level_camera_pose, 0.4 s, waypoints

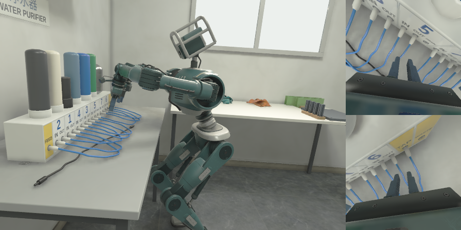R -316 264 1402, -27 96 2, 28 6 96, 20. L -308 265 1171, -26 97 -2, -28 -6 96, 20. Base. Camera 363, 2 23 97, 100 -7 0
R421566600473596502528506596020 L423566543474597498472494596020 B500500500

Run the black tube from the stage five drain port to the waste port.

R430566584477596513561504579020 L435567503477597488436495577020
